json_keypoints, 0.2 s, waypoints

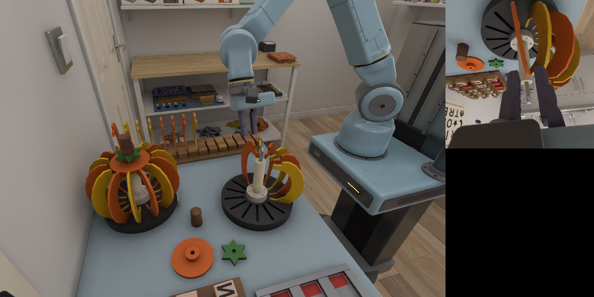R 502 44 1017, -2 39 -92, -100 -8 -1, 16. Camera 705 519 1311, -24 -79 -56, -96 28 1
{"arm": {"points": [504.7, -1.7, 1127.9, 520.2, 45.9, 1017.4, 484.3, 43.1, 1017.0]}}

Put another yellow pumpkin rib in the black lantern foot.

{"arm": {"points": [506.5, 3.7, 1108.4, 521.8, 51.1, 997.8, 485.9, 47.9, 997.3]}}
